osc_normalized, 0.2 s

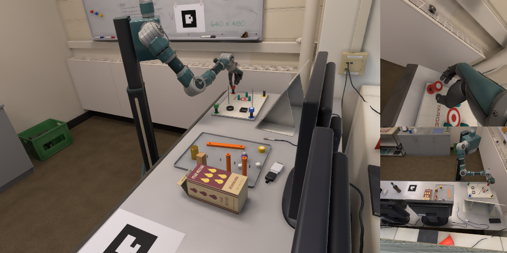R 541 88 820, -3 1 -100, 73 68 -2, 37, tips 14 20 124, 23 73 126, 5 71 125, -10 41 58, -21 40 53. Base. Camera 174 -1490 1420, 2 87 -49, 99 -8 -10

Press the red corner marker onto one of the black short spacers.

[-0.013, -0.188, 0.176, 0.003, -0.002, -0.194, 0.02, 0.000, 0.000, 0.000, 0.002, 0.006, -0.006, 0.000, 0.000, 0.000, 0.001, 0.000, 0.009, 0.001, -0.003, 0.021, 0.000, 0.000, 0.000]
